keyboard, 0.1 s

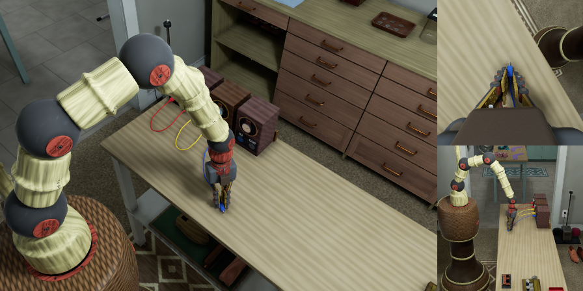R 54 1101 690, 5 99 -17, -95 0 -30, 13. Base. Camera 1127, 3 76 65, 100 -4 0

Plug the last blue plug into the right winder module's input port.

> r8 w4 q3 x13
